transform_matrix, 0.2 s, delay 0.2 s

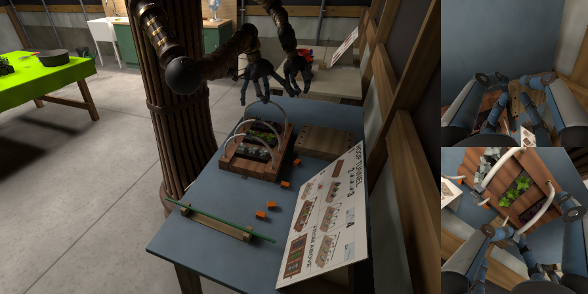R 438 97 1038, 31 13 -94, -36 93 1, 9, tips 0 -16 178, 115 0 177, 0 13 178, -116 0 177. L 450 402 987, 40 9 -91, 41 87 26, 39, tips 0 29 179, 29 0 179, 0 -29 179, -29 0 179. Base. Camera 1027 -750 1510, -59 55 -58, 70 71 -4
right matrix: -0.883 -0.357 0.306 0.438 -0.333 0.934 0.129 0.097 -0.332 0.012 -0.943 1.038; gripper: 0.009; thumb: 0.000 -0.016 0.178; index: 0.115 0.000 0.177; middle: 0.000 0.013 0.178; ring: -0.116 0.000 0.177
left matrix: -0.820 0.406 0.403 0.450 0.476 0.875 0.089 0.402 -0.317 0.265 -0.911 0.987; gripper: 0.039; thumb: 0.000 0.029 0.179; index: 0.029 0.000 0.179; middle: 0.000 -0.029 0.179; ring: -0.029 0.000 0.179
base: 0.000 0.000 0.000

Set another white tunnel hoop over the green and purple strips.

right matrix: -0.882 -0.357 0.306 0.438 -0.333 0.934 0.130 0.097 -0.332 0.012 -0.943 1.036; gripper: 0.000; thumb: 0.000 0.006 0.164; middle: -0.001 -0.019 0.154; ring: -0.116 0.000 0.176
left matrix: -0.820 0.406 0.403 0.450 0.476 0.875 0.089 0.402 -0.316 0.265 -0.911 0.988; ring: -0.030 0.000 0.179
